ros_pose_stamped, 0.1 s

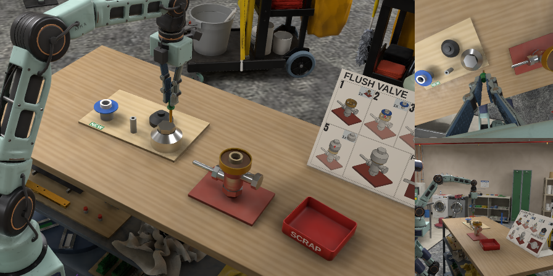R 560 109 219, 0 0 -100, 23 -97 0, 12. Base. Camera -177 -844 1038, 53 57 -62, 76 -65 5
pose: {position: {x: 0.5603, y: 0.1092, z: 0.2191}, orientation: {x: 0.993, y: 0.116, z: -0.001, w: 0.002}}
gripper: {position: 0.0117}
base: {forward: 0.0000, left: 0.0000, turn_left: 0.000}

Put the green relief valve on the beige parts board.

pose: {position: {x: 0.5541, y: 0.1623, z: 0.2073}, orientation: {x: 0.987, y: 0.159, z: -0.003, w: -0.001}}
gripper: {position: 0.0072}
base: {forward: -0.0001, left: 0.0000, turn_left: 0.000}
